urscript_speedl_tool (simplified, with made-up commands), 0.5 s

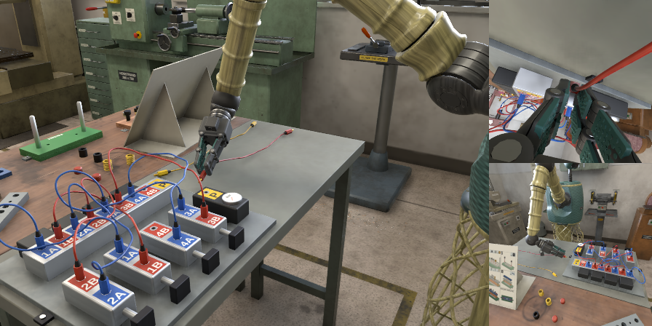R -114 481 1027, -24 53 -81, 96 -1 -28, 14. Camera 548, 0 42 91, 100 1 0

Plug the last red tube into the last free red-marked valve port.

speedl(in_tool([-0.066, 0.009, -0.008, -0.22, 0.69, -0.20]), a=5)
rq_move(255)
